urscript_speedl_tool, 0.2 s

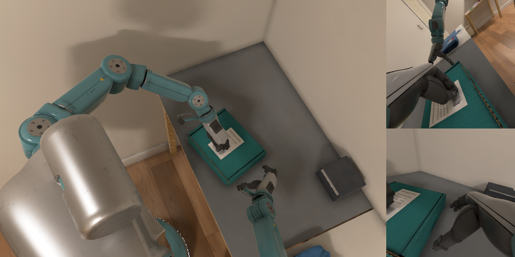R 220 1198 383, -32 83 47, 82 -1 57, 90, tips 15 -5 124, 21 100 126, 4 99 126. L 92 1177 490, 10 99 -10, -69 14 71, 0, tips 14 -44 123, 22 -50 125, 4 -49 125. Base. Camera 1254, 0 90 43, 100 0 0

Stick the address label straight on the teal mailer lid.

speedl(in_tool([-0.010, 0.009, 0.019, 0.07, 0.04, -0.01]), a=5) # right
rq_move(18) # right
set_thumb([0.000, 0.000, 0.000]) # right
set_index([0.000, 0.000, 0.000]) # right
set_middle([0.000, 0.000, 0.000]) # right
speedl(in_tool([0.000, 0.000, 0.000, 0.00, 0.00, 0.00]), a=5) # left
rq_move(255) # left
set_thumb([0.000, 0.000, 0.000]) # left
set_index([0.000, 0.000, 0.000]) # left
set_middle([0.000, 0.000, 0.000]) # left
set_base([0.000, 0.000, 0.00])
